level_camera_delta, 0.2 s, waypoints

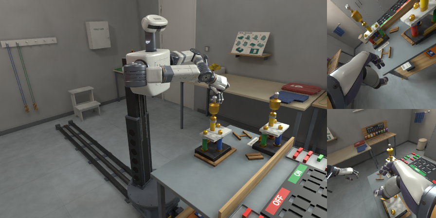R 284 347 1130, 1 67 74, 100 2 -2, 56, tips 15 11 124, 24 82 125, 6 82 125, -9 40 66, -21 39 59. L 371 573 1473, 0 100 0, -68 0 73, 35, tips 15 -22 124, 24 -72 125, 6 -72 126, -10 -40 66, -21 -39 60. Base. Camera 775, -1 38 92, 100 3 0

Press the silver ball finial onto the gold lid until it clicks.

R504497510480483475500t500500500i500500500m500501500r500500499l500500500 L500500500500500500501t500501500i500500500m500500500r500500500l500500500 B500500500
